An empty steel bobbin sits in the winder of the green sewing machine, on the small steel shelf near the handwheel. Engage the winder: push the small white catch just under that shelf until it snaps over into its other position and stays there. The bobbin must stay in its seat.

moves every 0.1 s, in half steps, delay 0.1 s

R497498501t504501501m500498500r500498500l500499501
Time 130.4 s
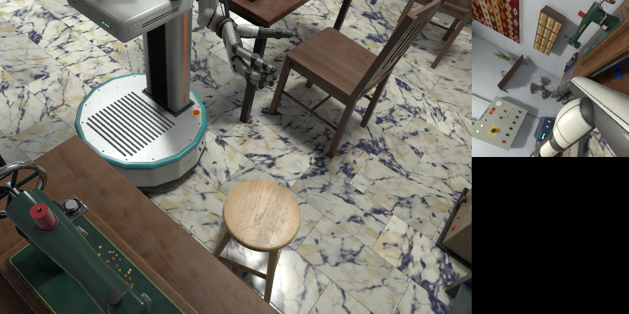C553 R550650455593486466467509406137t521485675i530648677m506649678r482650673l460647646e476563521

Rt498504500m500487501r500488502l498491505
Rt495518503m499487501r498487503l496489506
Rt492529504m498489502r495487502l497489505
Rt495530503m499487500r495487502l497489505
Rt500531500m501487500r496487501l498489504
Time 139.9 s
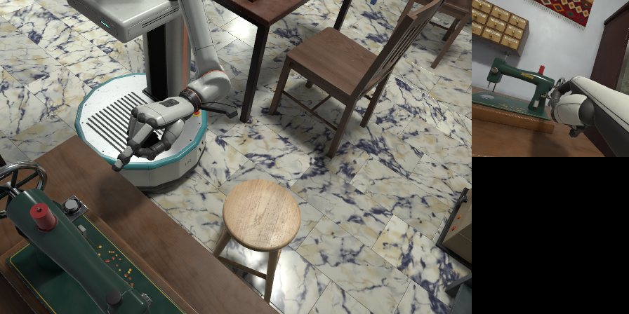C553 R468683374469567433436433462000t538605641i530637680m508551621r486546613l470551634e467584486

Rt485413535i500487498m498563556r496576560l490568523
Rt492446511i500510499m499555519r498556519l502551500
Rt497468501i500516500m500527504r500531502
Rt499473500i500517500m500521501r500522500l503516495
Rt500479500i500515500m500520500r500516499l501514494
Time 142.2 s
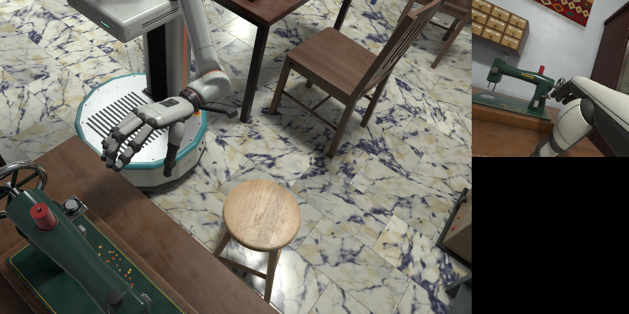C553 R468683374469567433436433462137t522484675i530649677m506649678r482650673l460647646e467584486

done
